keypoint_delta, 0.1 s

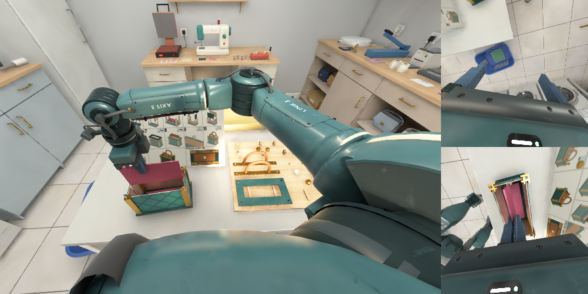R -231 383 281, 1 100 0, -16 0 99, 2. L -547 156 125, 0 100 0, -39 0 -92, 110. Base. Head -29 46. Camera 582, 0 72 70, 100 0 0

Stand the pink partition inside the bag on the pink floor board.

R500505500499500504501500496 L500500500 E501500
